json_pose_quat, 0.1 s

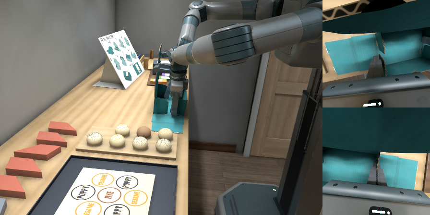R 610 -101 18, 27 0 -96, 0 -100 0, 2. L 569 120 24, 1 -20 -98, 1 -98 20, 0. Base. Camera 581 1232 489, 4 -93 -37, -100 -6 5
{"right": {"position": [0.610, -0.101, 0.018], "rotation": [0.000, 0.990, -0.001, 0.138], "gripper": 0.002}, "left": {"position": [0.569, 0.120, 0.024], "rotation": [0.100, 0.995, 0.006, 0.007], "gripper": 0.000}, "base": [0.000, 0.000, 0.000]}

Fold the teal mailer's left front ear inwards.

{"right": {"position": [0.610, -0.103, 0.004], "rotation": [0.001, 0.992, 0.005, 0.129], "gripper": 0.000}, "left": {"position": [0.565, 0.083, 0.024], "rotation": [0.106, 0.993, 0.011, -0.040]}}
